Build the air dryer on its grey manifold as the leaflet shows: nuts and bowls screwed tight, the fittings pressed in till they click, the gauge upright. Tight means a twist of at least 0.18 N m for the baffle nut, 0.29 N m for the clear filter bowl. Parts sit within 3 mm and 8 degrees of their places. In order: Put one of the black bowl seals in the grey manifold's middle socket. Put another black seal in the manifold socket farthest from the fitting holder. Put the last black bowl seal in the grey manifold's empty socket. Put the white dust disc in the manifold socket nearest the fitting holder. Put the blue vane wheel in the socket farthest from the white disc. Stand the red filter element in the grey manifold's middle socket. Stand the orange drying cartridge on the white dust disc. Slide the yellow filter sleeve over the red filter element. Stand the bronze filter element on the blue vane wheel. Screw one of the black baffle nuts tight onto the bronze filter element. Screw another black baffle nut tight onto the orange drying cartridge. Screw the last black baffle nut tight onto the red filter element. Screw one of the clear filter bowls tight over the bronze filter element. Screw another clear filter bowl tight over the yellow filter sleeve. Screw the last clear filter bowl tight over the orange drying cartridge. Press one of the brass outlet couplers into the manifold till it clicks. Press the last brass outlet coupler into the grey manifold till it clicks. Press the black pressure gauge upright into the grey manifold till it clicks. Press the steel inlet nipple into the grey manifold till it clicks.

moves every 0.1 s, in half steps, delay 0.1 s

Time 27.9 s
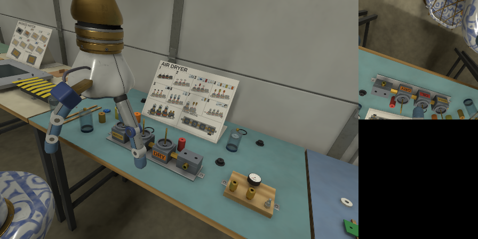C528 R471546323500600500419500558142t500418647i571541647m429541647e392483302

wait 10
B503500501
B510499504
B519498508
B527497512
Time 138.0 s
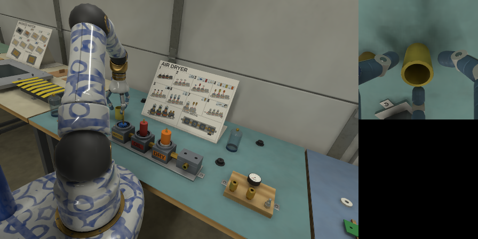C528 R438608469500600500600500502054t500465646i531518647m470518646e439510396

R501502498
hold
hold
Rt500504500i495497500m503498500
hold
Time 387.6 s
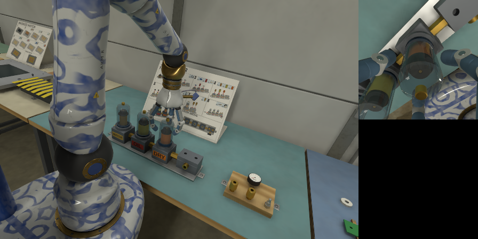C528 R497585402500600499488499401062t500461647i534520646m466520646e459482342

R499500498500396500500
R501500498500394500500
R501500498500394500500
R501500498500394500500
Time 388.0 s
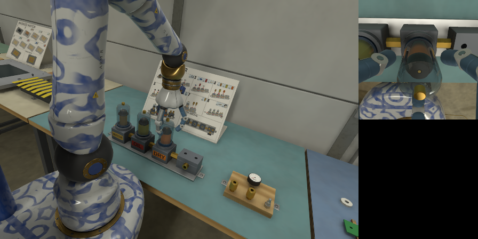C528 R497585402501600500563499422062t500461647i534520646m466520646e459482342

R500500500500394500500
R500500500500394500500
R502500501500394500500
R502498501499394502500
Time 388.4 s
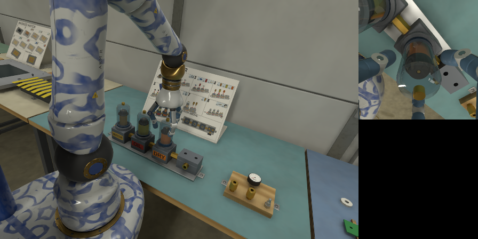C528 R497586402501600500600499493062t500461647i534520646m466520646e459482342

R502500501499394502500
R500500500500394500500
R500500500501394498500
R500500500500394500500
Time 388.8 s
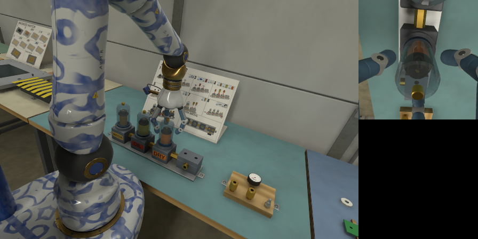C528 R497585402500600500573500568062t500461647i534520646m466520646e459482342

R500500500498394499500
R500500500500396500500
R500500500500394500500
R500500500500394500500
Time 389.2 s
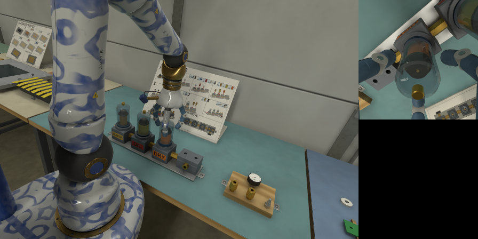C528 R497585402500600500500500600062t500461647i534520646m466520646e459482342

R500500500500394500500
R500498500500396500500
R500498500500394500500
R500500500501394498500
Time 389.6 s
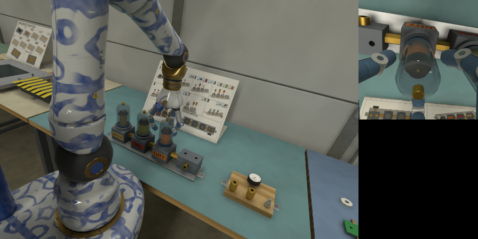C528 R497585402500600500427500569062t500461647i534520646m466520646e459482342

R500500500501396498500
R500500500500396500500
R500500500500392500500
R500500500500394500500
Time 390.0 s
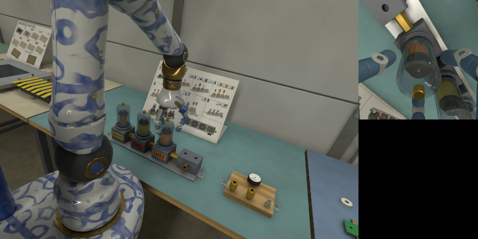C528 R497585402500600500400500494062t500461647i534520646m466520646e459482342

R501500498500402500500
R500500500500440500500
hold
R500498500501498498500
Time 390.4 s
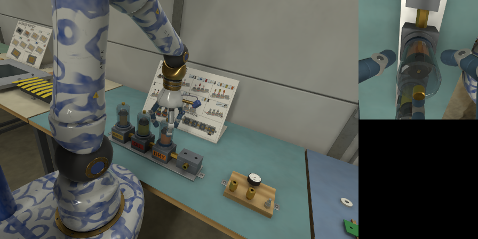C528 R497586402500600500425500433062t500461647i534520646m466520646e459482342

hold
R500500500500500500500t500503500i498499500m502499500
Rt500505500i496498500m504498500
Rt500505500
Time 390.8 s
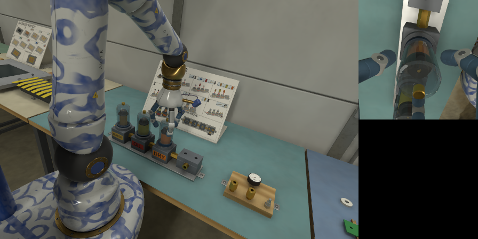C528 R497585402500600500426500432062t500461647i534520646m466520646e459482342

Rt500505500i496498500m504498500
Rt500505500i496498500m503498500
Rt500505500i496498500m503498500
Rt500505500i496498500m503498500
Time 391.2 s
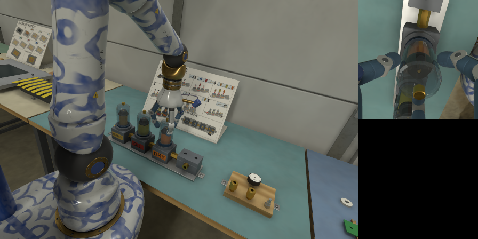C528 R497585402500600500426500432051t500468647i529517646m470517646e459482342

Rt500500499i501500500m503498501
Ri501500500m503498501
Rt500508497i491494497m508495497
Rt500517495i481489493m516491493
Rt500523492i474485488m523486488
R501500498500508500500t500521492
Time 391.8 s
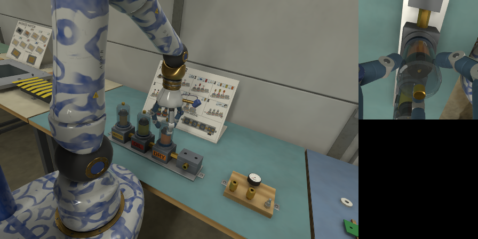C528 R497585402500600500426500432045t500470646i528516646m474515646e459482342

R501500498500546500500
R501498498500586500500
R500500500500602500500
R500500500500606500500
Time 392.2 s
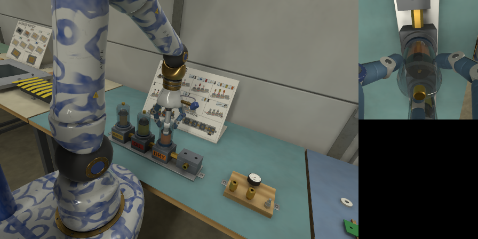C528 R497586402501600500408500461044t500471646i527516646m474515646e459482342

R500498500499606502500
R500498500499606502500
R500500500500606500500i477484488
R500500500500608500500
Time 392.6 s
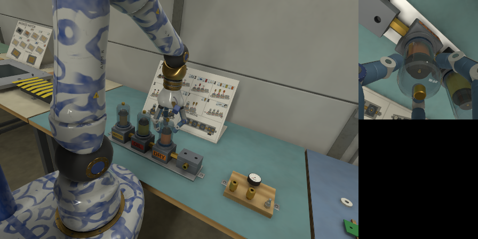C528 R497586402500600499408500540044t500471646i527516646m474515646e459482342

R500498500502606501500
R500498500500606500500
R500500500500606500500
R499500502500606500500
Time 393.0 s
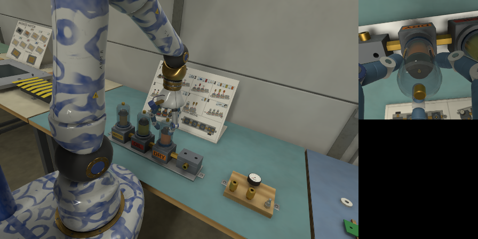C528 R497586401500600500468500595044t500471646i527516646m475515646e459482342

R500498500500606500500
R502498501502606501500
R502498501502606499500
R502498501501604498500
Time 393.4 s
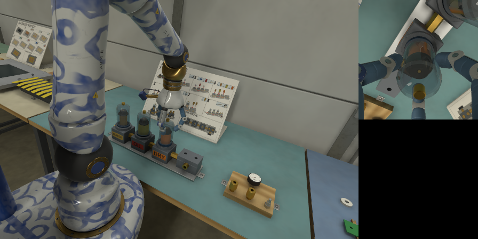C528 R497586401500600500547500588044t500471646i528515646m475515646e459482342

R501498502500604500500
R501498502500606500500
R502498501500606500500
R502498501501604498500
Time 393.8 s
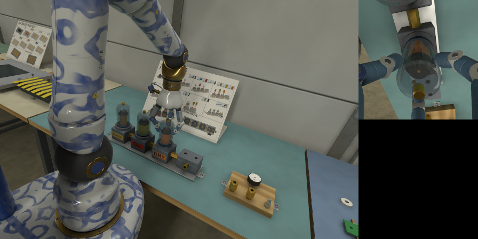C528 R497586401500600500597500526044t500471646i528515646m475515646e459482342

R502498501501606498500
R502498501500608500500
R502498501500606500500m521486489
R502498501501604498500
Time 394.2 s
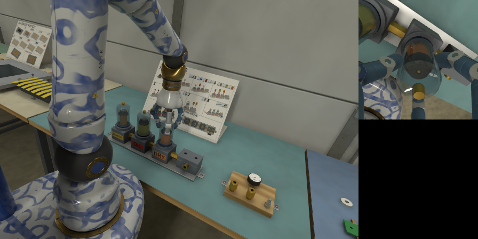C528 R497586401500600500585500447044t500471646i527515646m475515646e459482342

R502498501501608498500
R502498501500608500500
R502498501498606499500
R502498499498598499500
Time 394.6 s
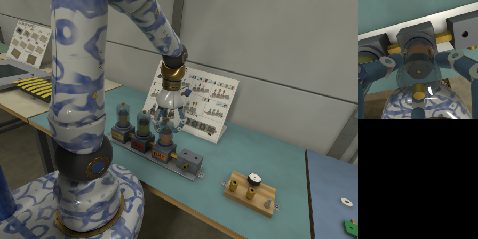C528 R497586402500600500520500402044t500471646i527515646m474515646e459482342

R502498499500560500500
hold
hold
R501498498500500500500
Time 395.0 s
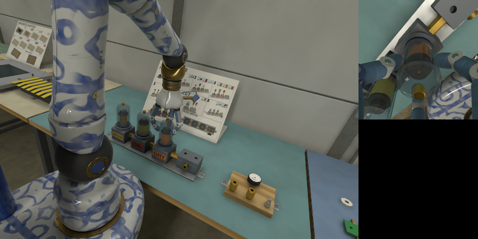C528 R497586402500600500473500404044t500471646i527516646m474515646e459482342

hold
Rt500515494i482488492m516489492
Rt500505498i494496498m506496498
Rt500499500i501500500m499500500
Rt500499500i501501500m499501500
Rt500499500i502501500m499501500
Rt500499500i502501500m499501500
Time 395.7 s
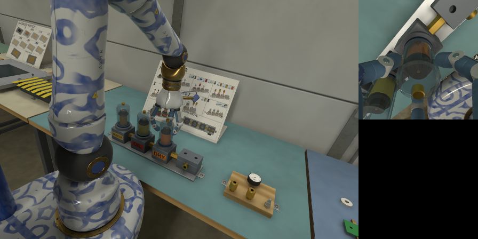C528 R497586402500600500473500404049t500468647i529517646m472515646e459482342

Rt500494500i505503500m496503500
Rt500492500m494504500
Rt500494500m495503500
hold
R500500500500492500500
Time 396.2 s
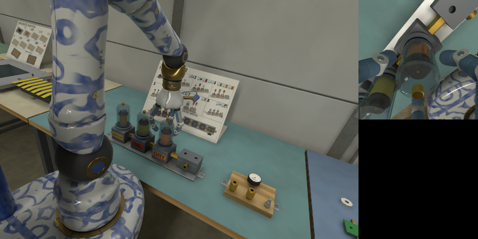C528 R497586401500600500473500404061t500461647i533519646m467519646e459482342

R500500500500454500500t500501500
R500500500500416500500
R502500501500398500500
R502500501500394500500
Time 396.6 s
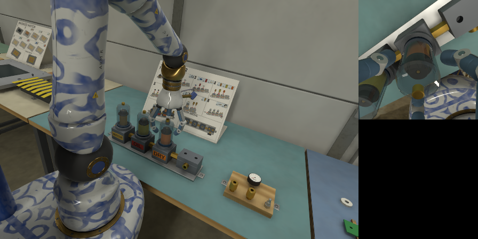C528 R497586402500600500507500400062t500461647i534519646m466519646e459482342

R501500498500392500500
R501498498500394500500
R500498500500394500500
R500500500500394500500
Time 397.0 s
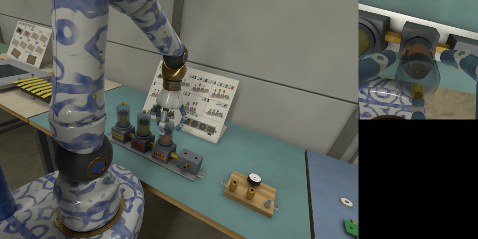C528 R497586401500600500578500437062t500461647i534519646m466519646e459482342

R500500500500394500500
R500500500500394500500
R500500500500396500500
R500500500500396500500
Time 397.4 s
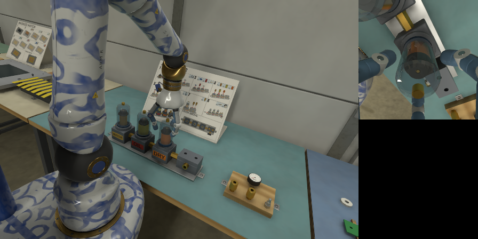C528 R497586401500600500599500514062t500461647i534519646m466519646e459482342

R499500502500394500500
R501500502500394500500
R502500501500394500500
R501498498500394500500
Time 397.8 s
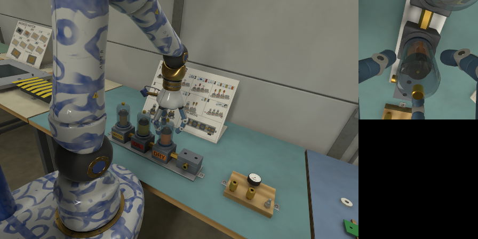C528 R497586402500600500558500582062t500461647i534519646m466519646e459482342

R500498500500394500500
R500500500500396500500
R500500500500396500500
R500500500500394500500
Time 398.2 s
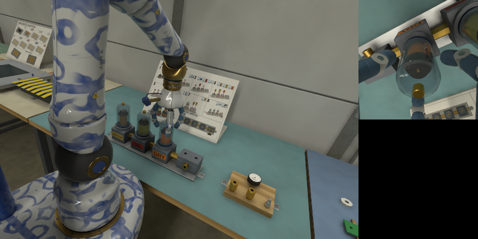C528 R497586402500600500480500598062t500461647i534519646m466519646e459482342

R500500500501394498500
R500500500501394498500
R500500500500394500500
R500500500500394500500
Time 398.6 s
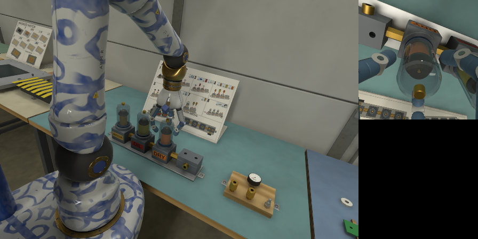C528 R497586402500600500415500553062t500461647i534519646m466519646e459482342

R500498500500396500500
R498498499500392500500
R500500500500394500500
R500500500501402498500
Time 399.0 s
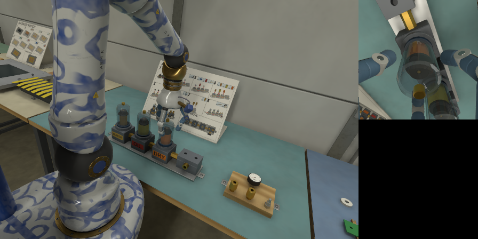C528 R497586402500600500404500474062t500461647i534519646m466519646e459482342

R500500500501440498500
R501500498500480500500
hold
R500500500
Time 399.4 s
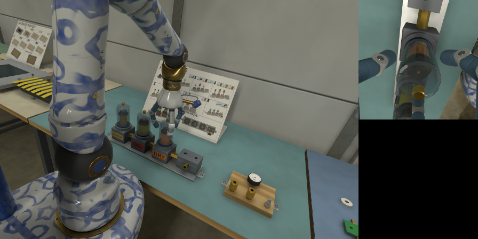C528 R497586402500600500427500432062t500461647i534519646m466519646e459482342

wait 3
R500500500
hold
hold
Rt500505500i496498500m504498500
hold
Rt500505500i496498500m504498500
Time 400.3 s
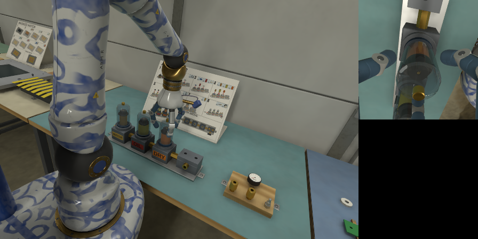C528 R497586402500600500426500433061t500462647i533519646m467519646e459482342

Rt500505500i496498500m504498500
Rt500505500i496498500m504498500
Rt500505500i496498500m504498500
Rt500501500i496498500m500501500
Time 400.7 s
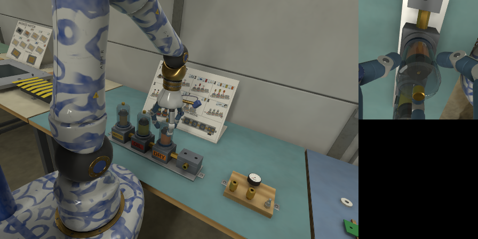C528 R497586402500600500426500433048t500469647i528516646m471517647e459482342

Rt500504499i496497499m504497499
Rt500512496i487492495m514492495
Rt500519493i479487490m523486490
R500500500500524500500t500521491i476486488m525485488
R500500500500568500500
R500500500500598500500
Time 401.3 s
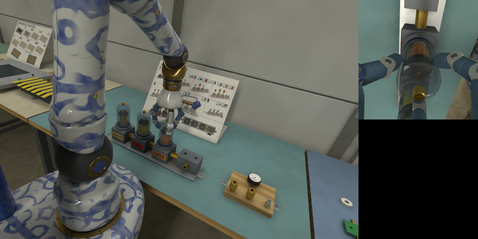C528 R497586402500600500417500445044t500471646i526515646m473516646e459482342

R498500499500604500500
R498500499500604500500
R500500500500606500500
R500498500500608500500
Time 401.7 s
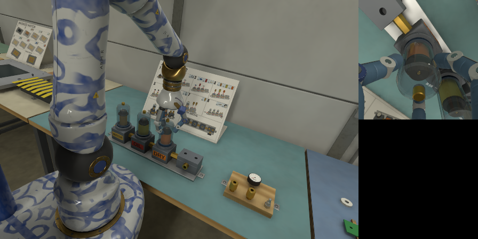C528 R497586401500600500402500521044t500471646i526515646m474517646e459482342

R499498502500606500500
R499500502499606502500i476488489m522484489
R499500502499606502500
R499498502500606500500
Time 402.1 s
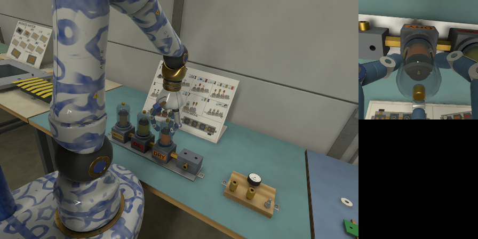C528 R497586401500600500449500586044t500471646i526515646m474516646e459482342

R499498502500606500500
R501500502500606500500
R501500502500606500500
R502498501500606500500
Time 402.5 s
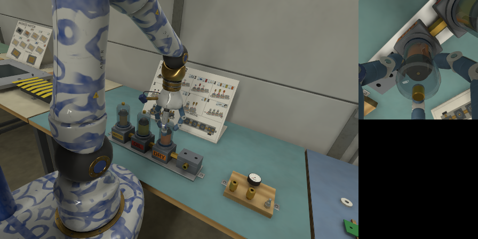C528 R497586402500600500528500596044t500471646i526515646m473516646e459482342

R502498501500606500500
R502500501500606500500
R502498501500608500500
R502498501500606500500
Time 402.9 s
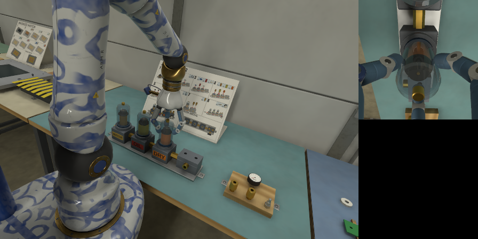C528 R497586402500600500589500545044t500471646i526515646m473516646e459482342

R502500501501606498500
R502498501501606498500
R502498501500606500500
R502498499500606500500t500520492i477489489m523484488
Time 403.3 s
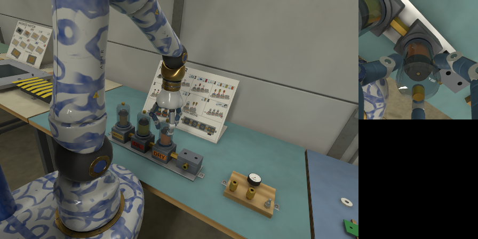C528 R497586402501600500594499466044t500471646i526515646m473516646e459482342

R502498499500606500500
R501498498500606500500
R501498498500606500500
R500498500500608500500
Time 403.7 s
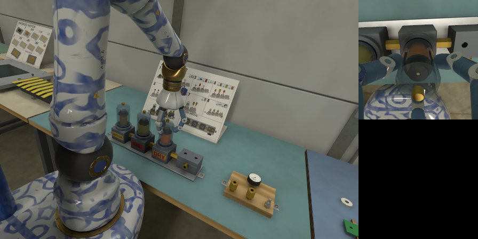C528 R497586402500600500540500408044t500471646i525515646m473515646e460482343

R500498500500606500500
R500498500500580500500
R500498500500538500500
hold
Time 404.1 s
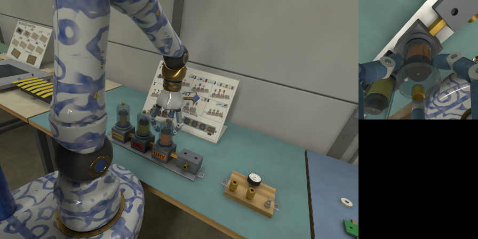C528 R497587402500600500474500403044t500471646i525515646m473515646e460482343

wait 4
R500496500
Ri478487489
hold
hold
Rt500510497i488493496m512492496
Rt500501500i499500500m501500500
Rt500499500i501501500m499500500
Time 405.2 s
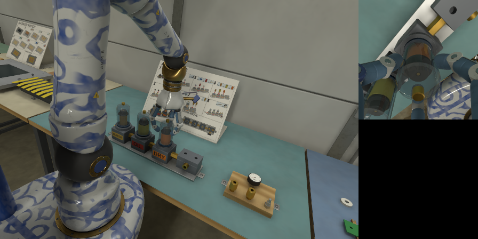C528 R497586402500600500473500404045t500470647i525515646m472516646e460482342

Rt500498500i501501500m499501500
Rt500498499i501501499m499500499
Rt500498499i502501499m498501499
Rt500493500i506503500m494503500
Rm495503500
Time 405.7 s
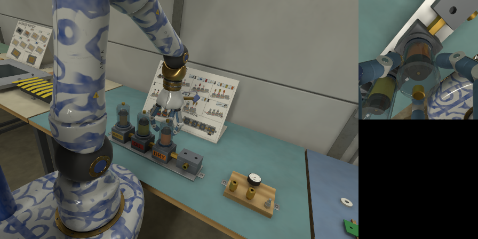C528 R497586402500600500473500404051t500467646i528517646m470517646e460482342

Rm497502501
Rm500501500
R500500500500476500500
R500500500500432500500i501500500
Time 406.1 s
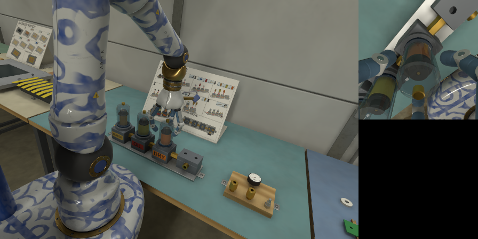C528 R497586402500600500476500403062t500461647i533520646m466520647e460482342

R500500500500404500500
R500500500501394498500
R500500500501392498500
R500500500500394500500
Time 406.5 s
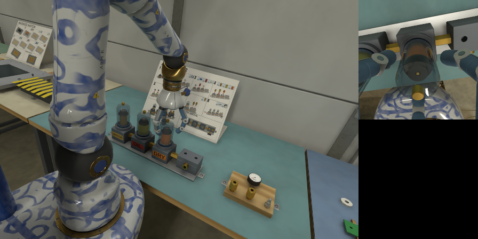C528 R497586402501600500547500412062t500461647i534520646m466520646e459482342

R500500500500396500500
R500498500500396500500
R500498500500394500500
R500500500500396500500
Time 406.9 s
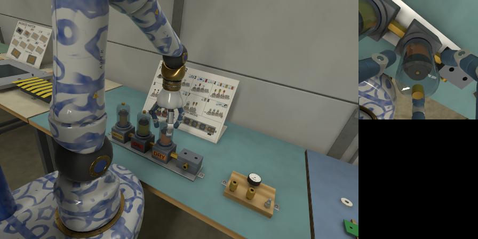C528 R497586402501600500596499473062t500461647i534520646m466520646e459482342

R500500500500394500500
R500500500500394500500
R500500500500394500500
R502500501500394500500
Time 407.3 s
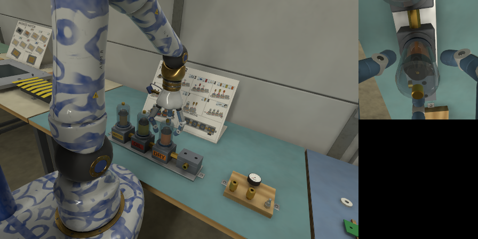C528 R497586402500600501586499552062t500461647i534520646m466520646e459482342

R502500501500394500500
R500500500498394499500
R500498500498394499500
R500498500500396500500
